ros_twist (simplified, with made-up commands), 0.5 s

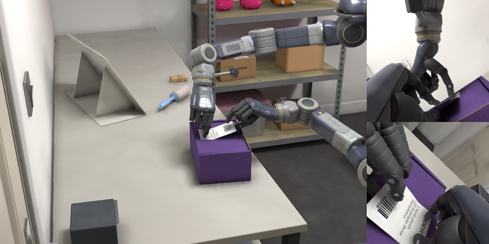R 613 -14 115, 14 0 -99, 0 100 0, 15, tips 19 26 124, 15 69 125, 6 43 74, -10 40 66, -21 39 60. L 524 -17 130, 82 4 -58, -58 0 -82, 6, tips 15 -32 125, 15 -62 126, 7 -44 74, -10 -40 66, -22 -39 60. Base. Camera 799 1401 792, -8 -91 -41, -99 10 -3

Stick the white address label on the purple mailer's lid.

right_twist: {linear: {x: 0.000, y: 0.000, z: 0.000}, angular: {x: 0.00, y: 0.00, z: 0.00}}
right_gripper: {position: 0.002}
right_thumb: {thumb_x: -0.001, thumb_y: 0.003, thumb_z: 0.000}
right_index: {index_x: 0.002, index_y: -0.005, index_z: -0.001}
right_middle: {middle_x: 0.002, middle_y: 0.000, middle_z: -0.009}
right_ring: {ring_x: 0.001, ring_y: 0.000, ring_z: -0.009}
right_little: {little_x: 0.002, little_y: 0.002, little_z: -0.007}
left_twist: {linear: {x: 0.000, y: -0.001, z: 0.000}, angular: {x: 0.00, y: 0.00, z: 0.01}}
left_gripper: {position: 0.006}
left_thumb: {thumb_x: 0.000, thumb_y: 0.000, thumb_z: 0.000}
left_index: {index_x: 0.000, index_y: 0.000, index_z: 0.000}
left_middle: {middle_x: 0.000, middle_y: 0.000, middle_z: 0.000}
left_ring: {ring_x: 0.000, ring_y: 0.000, ring_z: 0.000}
left_little: {little_x: 0.000, little_y: 0.000, little_z: 0.000}
cmd_vel: {linear: {x: 0.000, y: 0.000}, angular: {z: 0.000}}
